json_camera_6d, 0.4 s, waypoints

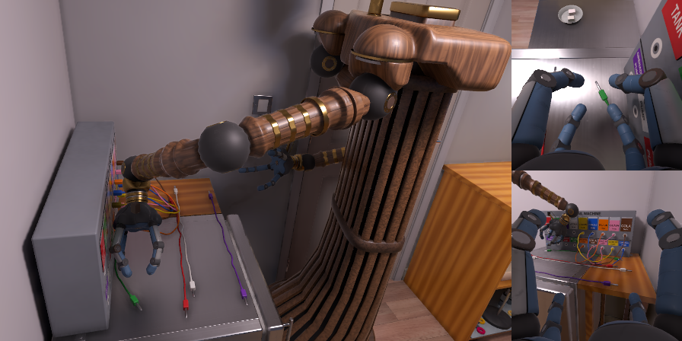R 1 -33 1510, -82 1 -57, -54 31 78, 195, tips 0 -110 179, 109 0 179, 0 109 179, -109 0 179. L -315 264 988, 12 95 -30, -50 -20 -84, 61, tips 0 40 179, 41 0 179, 0 -40 179, -41 0 179. Base. Camera 810, 10 -89 -45
{"right": {"position": [0.001, -0.033, 1.510], "rotation": [-0.183, -0.952, 0.245, -0.544, 0.306, 0.782], "gripper": 0.195, "thumb": [0.000, -0.110, 0.179], "index": [0.109, 0.000, 0.179], "middle": [0.000, 0.109, 0.179], "ring": [-0.109, 0.000, 0.179]}, "left": {"position": [-0.315, 0.264, 0.988], "rotation": [0.855, -0.252, -0.453, -0.503, -0.197, -0.841], "gripper": 0.061, "thumb": [0.000, 0.040, 0.179], "index": [0.041, 0.000, 0.179], "middle": [0.000, -0.040, 0.179], "ring": [-0.041, 0.000, 0.179]}, "base": [0.000, 0.000, 0.000]}

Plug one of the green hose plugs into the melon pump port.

{"right": {"position": [0.001, -0.033, 1.510], "rotation": [-0.182, -0.952, 0.247, -0.544, 0.307, 0.781], "gripper": 0.195, "thumb": [0.000, -0.110, 0.179], "index": [0.109, 0.000, 0.179], "middle": [0.000, 0.109, 0.179], "ring": [-0.109, 0.000, 0.179]}, "left": {"position": [-0.313, 0.277, 0.986], "rotation": [0.874, -0.272, -0.403, -0.458, -0.177, -0.871], "gripper": 0.061, "thumb": [0.000, 0.040, 0.179], "index": [0.041, 0.000, 0.179], "middle": [0.000, -0.040, 0.179], "ring": [-0.040, 0.000, 0.179]}, "base": [0.000, 0.000, 0.000]}
